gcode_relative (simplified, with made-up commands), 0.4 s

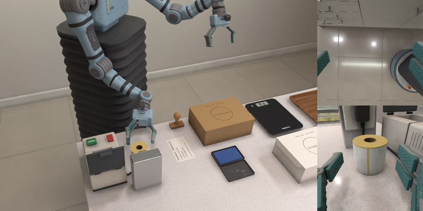R 417 -396 931, 40 -91 -11, -91 -41 -1, 85. L 540 224 1085, 29 -30 -91, -68 -73 2, 120. Camera 851 -1136 1780, -34 71 -62, 90 44 0

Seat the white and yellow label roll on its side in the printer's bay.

T1 G91 G1 X11.5 Y-27.7 Z-8.0
